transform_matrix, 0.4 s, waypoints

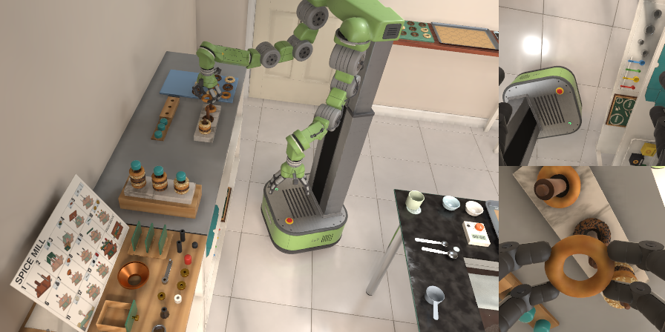R 584 -100 135, -1 -1 -100, -63 77 -1, 41, tips 19 -30 131, 18 27 130, -18 25 130, -18 -27 130. L 350 458 62, 0 0 -100, 97 -23 0, 126, tips 18 74 147, 18 -74 147, -18 -74 147, -18 74 147. Base. Camera 878 1526 1311, -22 -68 -70, -97 25 7
right matrix: -0.773 -0.635 -0.005 0.584 -0.635 0.773 -0.012 -0.100 0.012 -0.006 -1.000 0.135; gripper: 0.041; thumb: 0.019 -0.030 0.131; index: 0.018 0.027 0.130; middle: -0.018 0.025 0.130; ring: -0.018 -0.027 0.130
left matrix: 0.228 0.974 -0.002 0.350 0.974 -0.228 -0.001 0.458 -0.002 -0.002 -1.000 0.062; gripper: 0.126; thumb: 0.018 0.074 0.147; index: 0.018 -0.074 0.147; middle: -0.018 -0.074 0.147; ring: -0.018 0.074 0.147
base: 0.000 0.000 0.000

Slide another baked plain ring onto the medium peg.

right matrix: -0.770 -0.638 -0.004 0.587 -0.638 0.770 0.000 -0.080 0.003 0.002 -1.000 0.127; gripper: 0.026; thumb: 0.019 -0.027 0.130; index: 0.018 0.019 0.127; middle: -0.018 0.018 0.128; ring: -0.018 -0.019 0.127
left matrix: 0.227 0.974 0.004 0.350 0.974 -0.227 0.000 0.457 0.001 0.004 -1.000 0.062
